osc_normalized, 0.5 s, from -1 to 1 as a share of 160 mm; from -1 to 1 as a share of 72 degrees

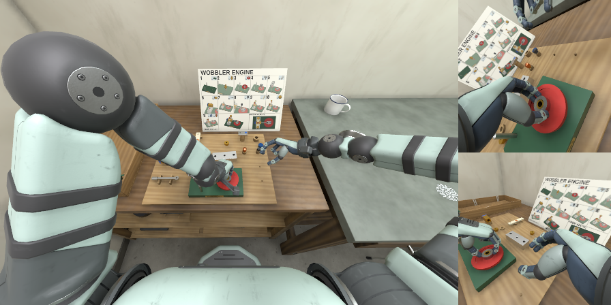R 453 -140 140, -25 66 -71, 94 34 -1, 39, tips 13 14 105, 20 66 106, 6 66 105, -8 34 55. L 411 6 63, -2 -4 -100, -94 34 0, 26, tips 12 -19 104, 20 -58 105, 5 -57 106, -8 -36 47. Base. Head 0 53. Camera 127 -2 596, 60 0 -80, 0 -100 0

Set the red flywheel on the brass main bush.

[0.548, 0.186, -0.016, -0.140, -0.027, -0.093, 0.00, 0.000, -0.013, 0.000, 0.000, 0.006, 0.000, 0.000, 0.000, 0.000, 0.000, 0.000, 0.000, 0.001, 0.000, 0.055, 0.000, 0.000, 0.000, 0.17, -0.004, 0.038, 0.004, 0.001, -0.027, 0.003, 0.000, -0.031, 0.003, 0.000, 0.000, 0.000, 0.000, 0.000, 0.000, 0.000, 0.000]
